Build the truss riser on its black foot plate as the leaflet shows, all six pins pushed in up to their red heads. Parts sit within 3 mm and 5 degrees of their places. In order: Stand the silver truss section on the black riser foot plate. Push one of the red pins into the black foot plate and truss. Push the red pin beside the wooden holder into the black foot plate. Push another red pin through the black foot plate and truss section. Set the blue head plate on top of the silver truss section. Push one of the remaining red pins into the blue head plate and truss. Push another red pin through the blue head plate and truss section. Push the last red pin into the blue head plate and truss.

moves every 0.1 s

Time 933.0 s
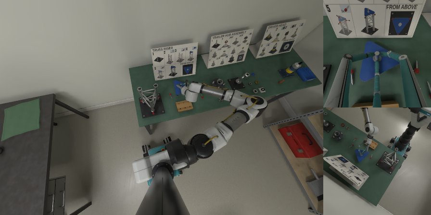C569 R541745396488569571591536480020t500486700i511508701m481511699e620655307

Rt500509498i490492496
Rt500509498i491492496
Ri491491496
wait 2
R499497499
R499493499
R499487499
R499481499
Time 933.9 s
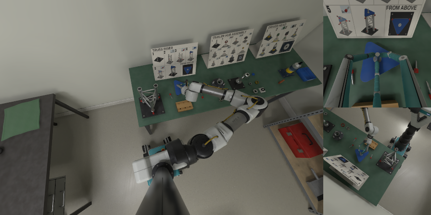C569 R541744396488569571591536480019t500488700i510510701m481511699e620655306

R499477499
R499477498
R499480498
R499485499
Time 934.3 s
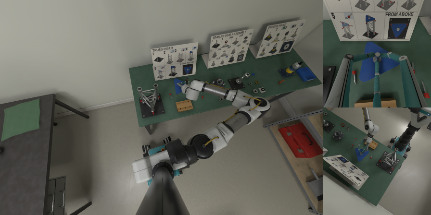C569 R541738396488569571591536480019t500488700i509510701m481511699e622654304

hold
hold
hold
hold
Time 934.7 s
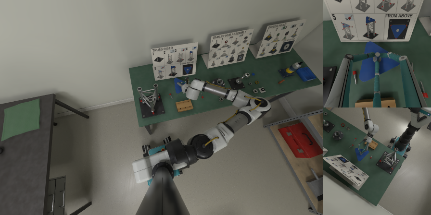C569 R541737396488569571591536480019t500488700i509510701m481511699e622653304

hold
hold
hold
R499492498
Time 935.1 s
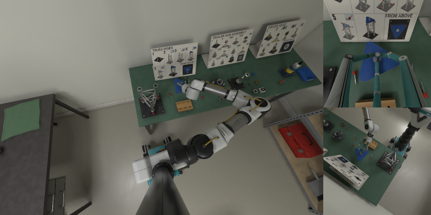C569 R541737396488569571591536480019t500488700i509510701m481511699e622653304

R498484497500499500500
R496468496500497499500
R494453495499495499500
R491439493499493499500
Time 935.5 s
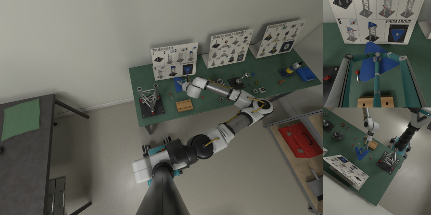C569 R540727395486570570592535483019t500488700i509510701m481511699e623652301

R489431492499492499500
R487426490499490499500
R486423490499489499500
R485421489498488499500
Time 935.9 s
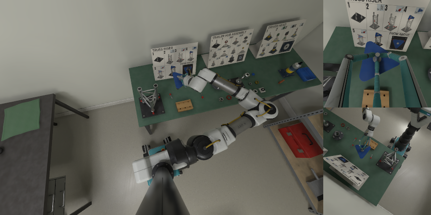C569 R536705393480571568594534492019t500488700i509510701m481511699e625650297

R485421489499488499500
R483422489499488499500
R482425487500489499500
R477432484500489499500
